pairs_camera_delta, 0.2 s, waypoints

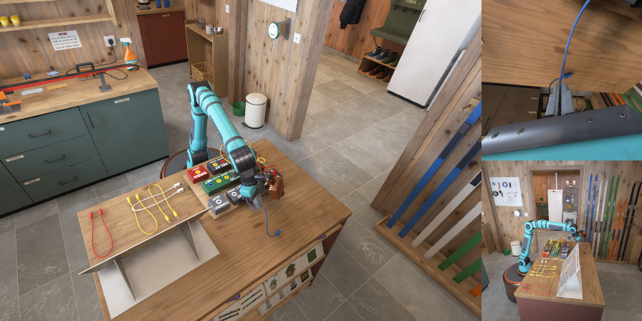R 74 179 1029, 30 82 49, 49 -57 66, 2. Base. Camera 979, 4 -74 -67

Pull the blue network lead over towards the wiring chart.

position x=-25 y=+29 z=+11 rotation rx=+2.5 ry=-9.7 rz=-3.9 grip=-2 | base forward=+0 left=+0 turn_left=+0.0
